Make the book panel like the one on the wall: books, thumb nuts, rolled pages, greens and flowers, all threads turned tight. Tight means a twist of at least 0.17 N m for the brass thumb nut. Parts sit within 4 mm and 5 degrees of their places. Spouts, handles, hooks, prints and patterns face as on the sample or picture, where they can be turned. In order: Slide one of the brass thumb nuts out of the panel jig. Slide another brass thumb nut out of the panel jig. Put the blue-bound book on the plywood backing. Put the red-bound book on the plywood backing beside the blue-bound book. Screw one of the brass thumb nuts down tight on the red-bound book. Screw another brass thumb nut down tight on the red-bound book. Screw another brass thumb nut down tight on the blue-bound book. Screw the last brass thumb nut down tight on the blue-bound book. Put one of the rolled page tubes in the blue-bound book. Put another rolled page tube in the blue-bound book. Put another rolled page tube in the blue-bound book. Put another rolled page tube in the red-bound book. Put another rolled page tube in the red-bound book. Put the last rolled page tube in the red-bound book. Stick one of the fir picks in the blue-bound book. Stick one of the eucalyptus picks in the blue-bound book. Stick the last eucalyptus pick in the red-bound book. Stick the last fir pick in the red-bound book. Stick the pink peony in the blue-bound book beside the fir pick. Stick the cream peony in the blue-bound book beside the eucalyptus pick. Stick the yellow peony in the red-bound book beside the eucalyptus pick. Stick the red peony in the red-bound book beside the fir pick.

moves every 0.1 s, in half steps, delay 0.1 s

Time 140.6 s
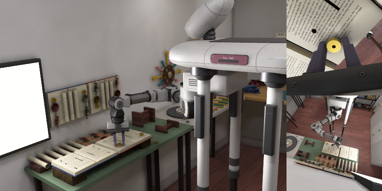C514 R458666622501600498598500521030e535609671

R500500500500380500500
R500498500500380500500e496492498
R499500498500380500500
R500500500501378502500e500492500
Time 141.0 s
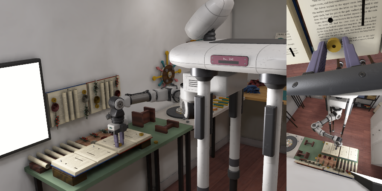C514 R458666622500600498550502586030e535608671

R500502500500378500500
R500500500500386500490e501490502
R500498500500426500500
R500500500500468500500
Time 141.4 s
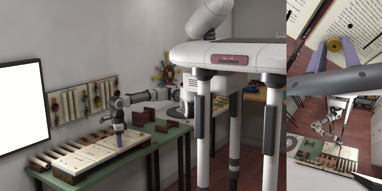C514 R458666622500600498471502596030e535606672

R500500500
hold
hold
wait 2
R500500500500546500500
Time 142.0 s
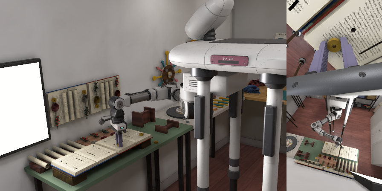C514 R458665622500600498458502591024e535606672

R500500500500594500500
R500500500500620500500e504504502
R500500500500620500500
R500500500500620500500
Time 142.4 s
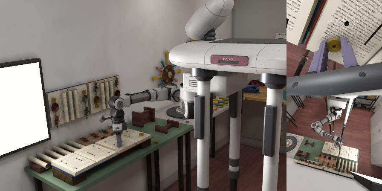C514 R458665622500600498507502600024e535607672

R500500500500622500500e500504500
R500500500500622500500
R500500500500620500500
R500500500500620500500e499508498
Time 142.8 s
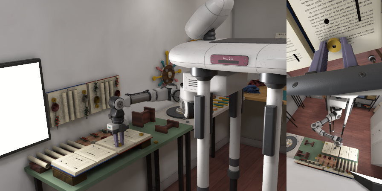C514 R458665622500600498578501562024e535608671

R500500500500622500500
R500500500500622500500e504506502
R500500500499620498500
R500500500499620498500e500504500
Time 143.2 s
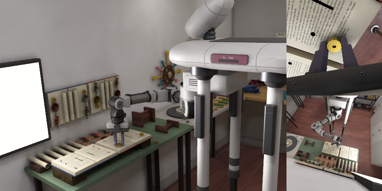C514 R458665622500600498599500484024e535610671

R500500500500622500500
R500500500500622500500
R500500500500620500500e499508498
R500500500500620500500
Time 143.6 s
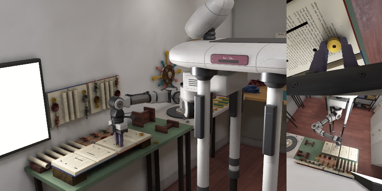C514 R458666622500600498554498416024e535611671

R501500502500622500500e503506500
R501500502500622500500
R501500502500620500500e503508500
R500500500499620498500
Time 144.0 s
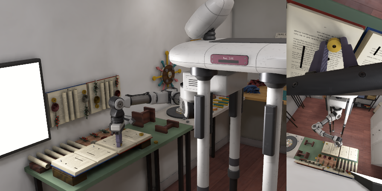C514 R458666622500600498475498403024e535613671

R500500500499622498500
R500500500500622500500e502514499
R501500502500622500500
R501500502500622500500e502508499
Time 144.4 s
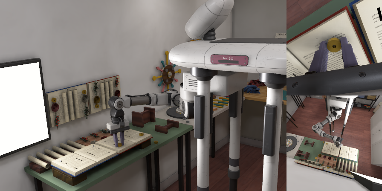C514 R458666622500600498411499454024e535616671

R501502502500620500500
R501502502500620500500e502508499
R502502499500616500510
R502500499499578498505
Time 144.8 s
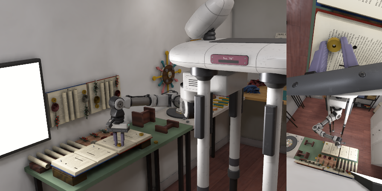C514 R458666622500600498406500533025e535618670

R500500497499534498500
R500500500
R500500500
hold
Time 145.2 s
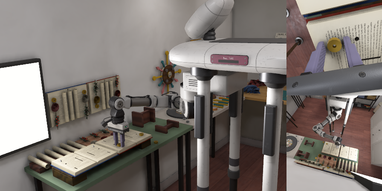C514 R458666622500600498423502563034e535619670

hold
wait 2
R500500500501456502500
R499500498501414502500e500486503
R499500498501388502500
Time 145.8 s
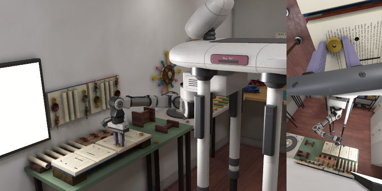C514 R458666622500600498417501556030e535619670

R500500500500386500500
R500500500502386499500e501482504
R500500500502386499500
R500500500500386500500
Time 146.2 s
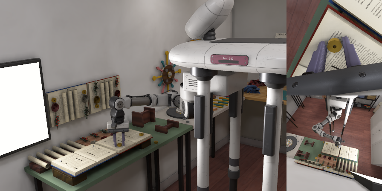C514 R458666622500600499404500473030e535615671

R500500500500394500488e501490502
R498500501500430500500
R500498500500470500500
R500500500
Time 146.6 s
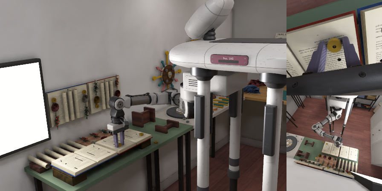C514 R458666622500600499435499424030e535614671

hold
hold
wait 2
R500500500500548500500
R500500500500596500500e499508498
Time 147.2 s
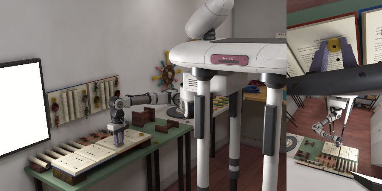C514 R458666622500600499435499424023e535614671

R500500500500624500500
R500500500500630500500e503510500
R500500500500630500500
R500500500500622500500
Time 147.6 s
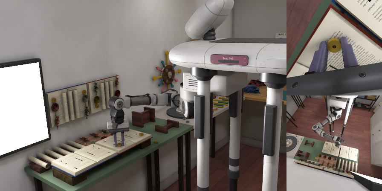C514 R458666622500600499400500496024e535616671

R500500500500580500500
R501500502500536500500
hold
R500500500
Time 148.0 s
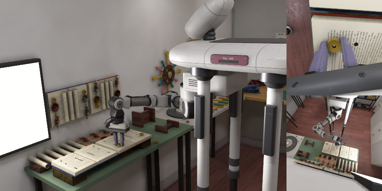C514 R458666622500600498409501541024e535619670

hold
R500500500500510500500
R500500500500524500500e500500500
R500500500500534500500
R500500500500538500500
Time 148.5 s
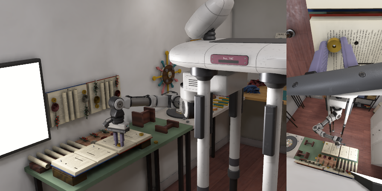C514 R458666622500600498413501549024e535619670

R500500500500532500510
R500500500500518500506
hold
hold
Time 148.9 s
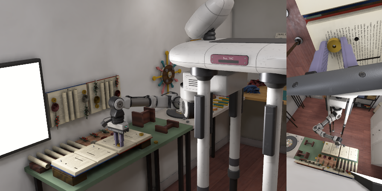C514 R458666622500600498423501563024e535620670

hold
hold
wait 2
R501474502e497480503
R502450509500492500504e502452509
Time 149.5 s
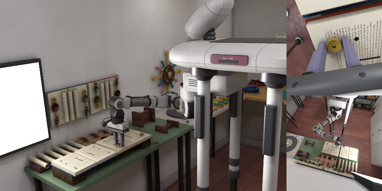C514 R458665622500600498423501563030e535620670

R502440540501460502500e522440513
R503452574501426502500e541428515
R503474602501402502500e559444513
R505490611503392500500e557470509
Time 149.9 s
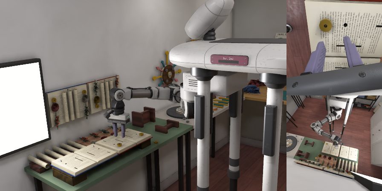C514 R458655632499600499406500535034e538609672

R505498614504388502500e548494504
R505502614506388500500e538498502
R505502614506386500500e533498501
R505500614506386500500e527496501
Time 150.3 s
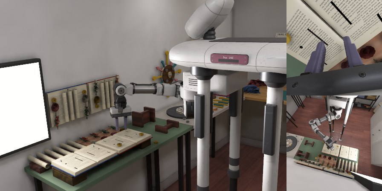C514 R459655655497600501408498461034e548605673

R505500614507386499500e521494500
R504498612507386499500e511488501
R505500611507386499500e506490500
R505502614507388499500e500496500
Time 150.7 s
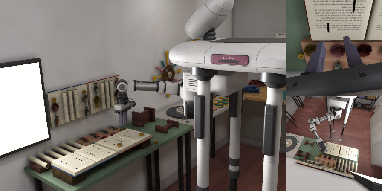C514 R460655678496600502463500407034e553604673

R505502614509388498500e493492501
R505516611509388498500
R503542605509392498500
R504566597509402498500
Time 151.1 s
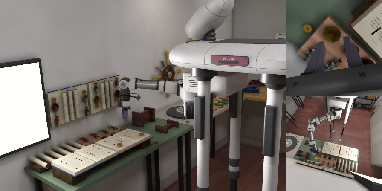C514 R461657700494600503537505407034e552603673

R501570572509426498500
R500556550507450499500
R498532523504474499500
R501514507
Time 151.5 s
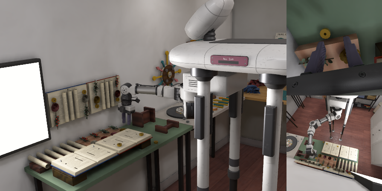C514 R461669714493600505575508434034e548609673

R499502498501498502500
hold
hold
R492514506
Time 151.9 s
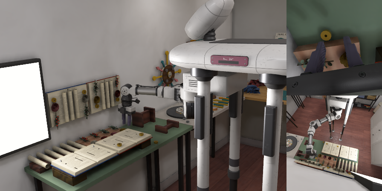C514 R461670714493600505576509436034e548610673

R486528512
R479540515
R480542517
R485536513
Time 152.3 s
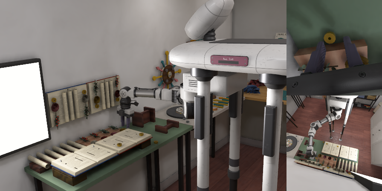C514 R459676717493600505576509436034e545613672

R491532508
R495528504
R497524503
R498516501
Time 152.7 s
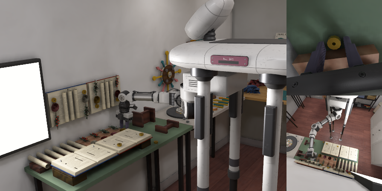C514 R457682718493600505576509436034e541616672

R500506500
hold
R500498500500500500465
R500500500
hold
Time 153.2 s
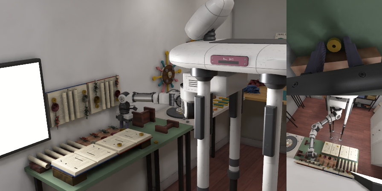C514 R457683718493600505576509436034e540617671

hold
hold
hold
hold
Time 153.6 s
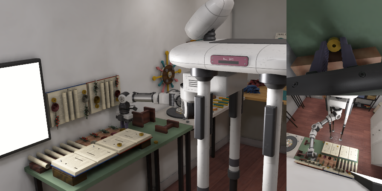C514 R457683718493600505576509436023e540617671

hold
R503480497
R508460494e511472507
R520438486
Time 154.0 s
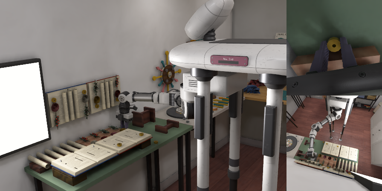C514 R457681718493600505576509436023e541617671

R528430471500494500500
R516438442500472497500
R490450414500446494500
R462466391503422492500e493480501
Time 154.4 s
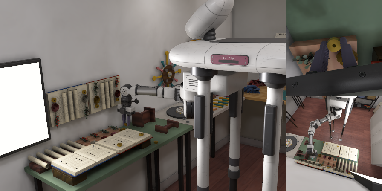C514 R460669710493600505583509445023e549611673

R449476378503410492500e479480500
R442482373502404493500e465482499
R442484373501402492500e452488496
R442482373502402493500e445486494
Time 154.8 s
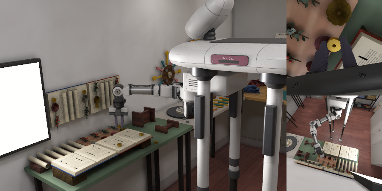C514 R451664686495600504600505504023e545607673

R442480373500404494500e440488491
R443482375500404494500
R442482373499404496500e429486484
R442484373499404496500e422486480
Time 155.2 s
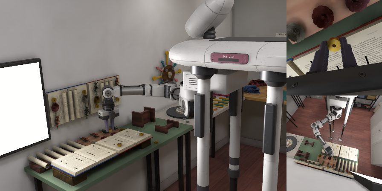C514 R440660660497600502575501566023e533604671

R442480373499404496500e417488474
R443478375499404496500e416490469
R447484382497410497500
R456488406497428497500
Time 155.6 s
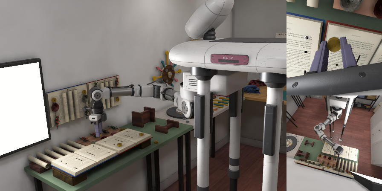C514 R427656632500600500511500599023e512601664

R470490434499448498500e455494475
R484494466500472500500e478490487
hold
R500500500
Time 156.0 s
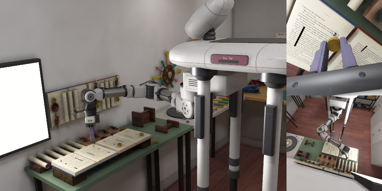C514 R423655623500600500487500599023e506600661

hold
hold
R500520500498490501500
R501540502497478500500
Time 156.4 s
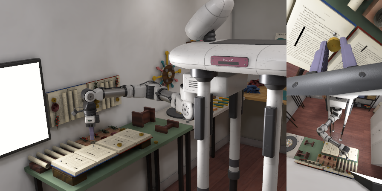C514 R423655623500600499487501599023e506600661

R501548502497476500500
R501538502498482501500
R502528499
R500520500
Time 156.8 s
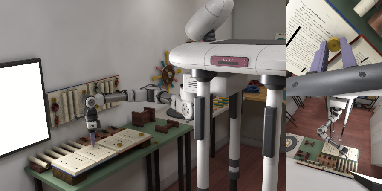C514 R424663623500600498473502596023e507605661

R500512500
hold
hold
R500500500500546500500e500496500
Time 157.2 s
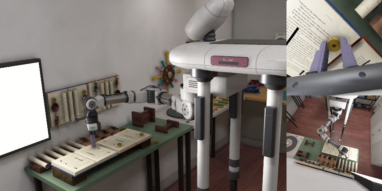C514 R424665623499600498473502596023e507607661

R500500500500592500500
R500500500499618498500e500500500
R500500500499620498500
R500500500499620498500e500500500
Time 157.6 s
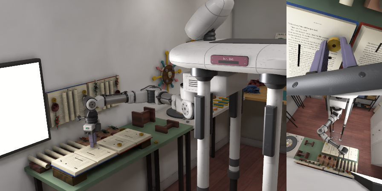C514 R424665623499600498532502595023e507607661

R500500500500620500500
R500500500500620500500e500500500
R498500501500622500500e500500500
R498500501500622500500
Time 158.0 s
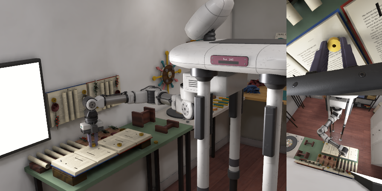C514 R424665623499600499591501541022e507607661

R501500502500622500500e500502500
R501500502500620500500
R501500502500620500500e500498500
R501500502500620500500
